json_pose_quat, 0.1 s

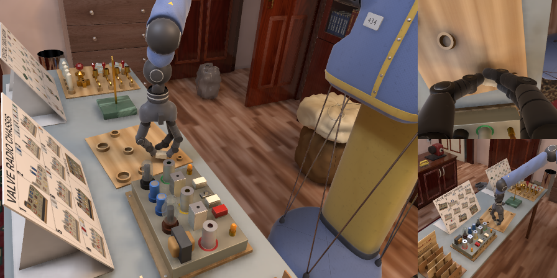R 809 -171 51, 0 0 -100, -99 17 0, 10, tips 0 -17 175, 15 0 170, -15 30 179. Base. Camera 1089 617 651, -42 -72 -55, -89 46 8
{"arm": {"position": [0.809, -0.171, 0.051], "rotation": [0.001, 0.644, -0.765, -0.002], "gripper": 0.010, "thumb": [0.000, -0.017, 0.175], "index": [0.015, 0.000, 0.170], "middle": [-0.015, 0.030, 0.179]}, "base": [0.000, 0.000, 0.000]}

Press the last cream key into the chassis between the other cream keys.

{"arm": {"position": [0.808, -0.172, 0.047], "rotation": [0.001, 0.644, -0.765, 0.001], "gripper": 0.000, "thumb": [0.000, 0.003, 0.166], "index": [0.015, 0.001, 0.170], "middle": [-0.015, -0.007, 0.163]}}
